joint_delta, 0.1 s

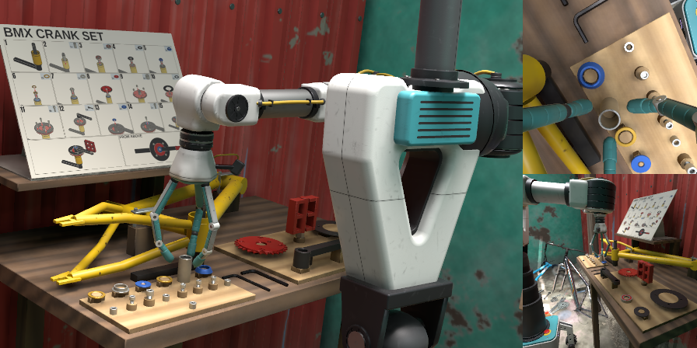R joints 88 23 -92 118 83 -89 -35, 475 36 56, 0 0 -100, -65 76 0, 43, tips 0 -28 200, 24 14 199, -24 14 199. Torso joints 306. Base. Camera -675 800 531, 76 -61 -22, -60 -79 11

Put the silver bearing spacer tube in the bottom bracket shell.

R500500500500500500500494t500505500i496498500m504498500 B500500500
